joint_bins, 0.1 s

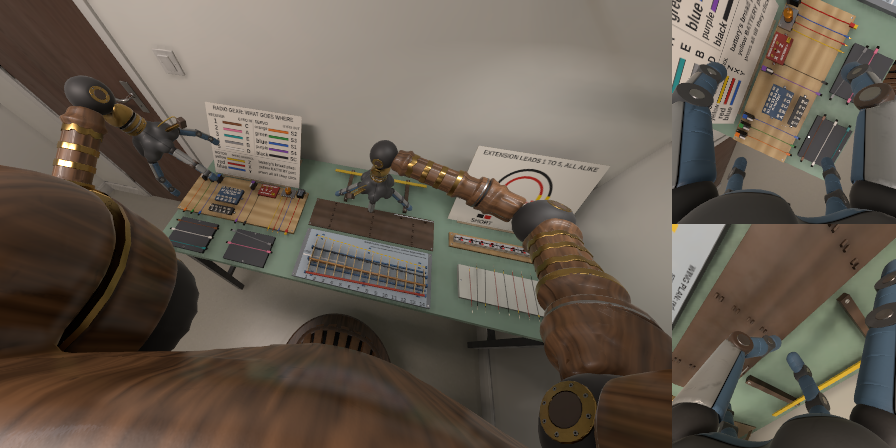R joints 25 65 -94 97 59 -87 73, 654 11 885, 10 0 -100, 100 0 10, 19, tips 0 -19 179, 145 0 159, 0 19 179, -146 0 157. L joints 95 59 -67 103 79 -104 70, 520 633 1062, 21 -27 -94, -37 -91 18, 195, tips 0 110 179, 110 0 179, 0 -110 179, -110 0 179. Torso joints 408. Base. Camera 101 20 1635, 48 13 -87, 25 -97 0

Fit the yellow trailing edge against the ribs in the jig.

119 131 134 106 136 132 113 24 128 128 128 128 128 128 128 128 128 128 128 128 128 128 128 128 128 128 128 255 128 128 128 128 128 128 128 128 128 128 128 128 128 128 128 128
